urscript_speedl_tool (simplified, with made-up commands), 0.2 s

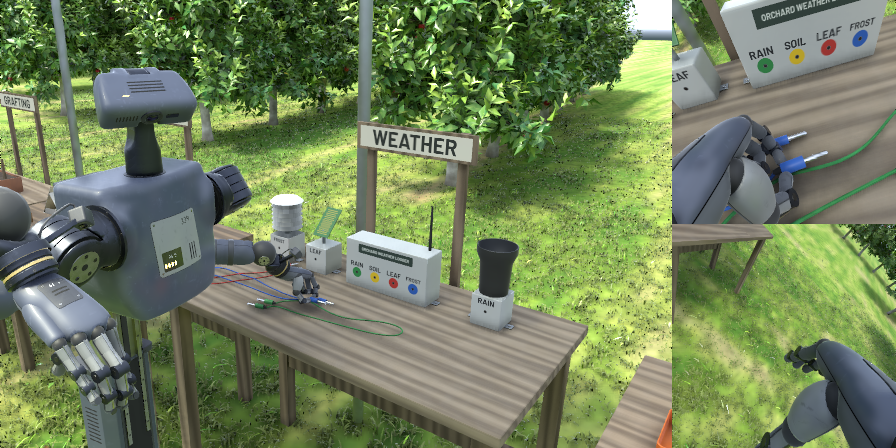R -293 408 611, 0 100 0, 89 0 -46, 96, tips 15 -12 123, 21 106 124, 4 106 125, -13 107 122, -28 104 102. L -69 786 1581, 34 91 -22, -54 -1 -84, 2, tips 18 -34 106, 19 -57 107, 6 -44 64, -10 -41 57, -21 -41 52. Base. Camera 807, 0 32 95, 100 0 0

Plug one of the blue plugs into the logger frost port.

right: speedl(in_tool([0.000, 0.000, 0.000, 0.00, 0.00, 0.00]), a=5)
right: rq_move(0)
right: set_thumb([0.000, 0.000, 0.000])
right: set_index([0.000, 0.000, 0.000])
right: set_middle([0.000, 0.000, 0.000])
right: set_ring([0.000, 0.000, 0.000])
right: set_little([0.000, 0.000, 0.000])
left: speedl(in_tool([0.143, -0.040, -0.073, 0.21, -0.02, -0.59]), a=5)
left: rq_move(255)
left: set_thumb([0.000, 0.010, 0.005])
left: set_index([0.000, -0.010, 0.010])
left: set_middle([0.000, 0.000, 0.000])
left: set_ring([-0.001, -0.008, 0.000])
left: set_little([0.000, 0.000, 0.000])
set_base([0.000, 0.000, 0.00])
